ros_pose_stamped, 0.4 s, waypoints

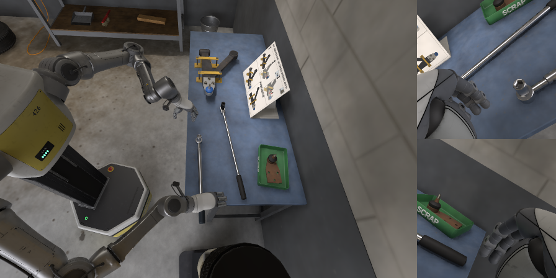R 775 -17 125, 37 25 -89, 86 27 43, 47, tips 13 19 134, 25 82 135, 7 82 136, -11 83 131. L 525 365 142, -16 -5 -99, -94 -29 16, 80, tips 11 -5 134, 25 -101 136, 7 -101 135, -12 -97 132. Base. Camera 731 -237 1025, -5 50 -87, 98 21 7
right_pose: {position: {x: 0.7754, y: -0.0166, z: 0.1250}, orientation: {x: 0.566, y: 0.792, z: 0.215, w: 0.080}}
right_gripper: {position: 0.0468}
right_thumb: {thumb_x: 0.0134, thumb_y: 0.0193, thumb_z: 0.1340}
right_index: {index_x: 0.0251, index_y: 0.0824, index_z: 0.1350}
right_middle: {middle_x: 0.0066, middle_y: 0.0822, middle_z: 0.1356}
right_ring: {ring_x: -0.0113, ring_y: 0.0828, ring_z: 0.1309}
left_pose: {position: {x: 0.5250, y: 0.3649, z: 0.1419}, orientation: {x: 0.802, y: -0.591, z: -0.047, w: 0.068}}
left_gripper: {position: 0.0799}
left_thumb: {thumb_x: 0.0111, thumb_y: -0.0048, thumb_z: 0.1338}
left_index: {index_x: 0.0249, index_y: -0.1010, index_z: 0.1357}
left_middle: {middle_x: 0.0068, middle_y: -0.1008, middle_z: 0.1353}
left_ring: {ring_x: -0.0115, ring_y: -0.0972, ring_z: 0.1316}
base: {forward: 0.0000, left: 0.0000, turn_left: 0.000}

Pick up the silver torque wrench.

right_pose: {position: {x: 0.7668, y: -0.0316, z: 0.1216}, orientation: {x: 0.566, y: 0.792, z: 0.214, w: 0.079}}
right_gripper: {position: 0.0469}
right_thumb: {thumb_x: 0.0137, thumb_y: 0.0190, thumb_z: 0.1341}
right_index: {index_x: 0.0250, index_y: 0.0825, index_z: 0.1350}
right_middle: {middle_x: 0.0065, middle_y: 0.0820, middle_z: 0.1355}
right_ring: {ring_x: -0.0113, ring_y: 0.0830, ring_z: 0.1309}
left_pose: {position: {x: 0.5579, y: 0.3328, z: 0.1282}, orientation: {x: 0.804, y: -0.594, z: -0.006, w: 0.013}}
left_gripper: {position: 0.0502}
left_thumb: {thumb_x: 0.0141, thumb_y: -0.0210, thumb_z: 0.1339}
left_index: {index_x: 0.0247, index_y: -0.0866, index_z: 0.1355}
left_middle: {middle_x: 0.0068, middle_y: -0.0827, middle_z: 0.1353}
left_ring: {ring_x: -0.0115, ring_y: -0.0793, ring_z: 0.1316}
base: {forward: 0.0002, left: 0.0001, turn_left: 0.000}
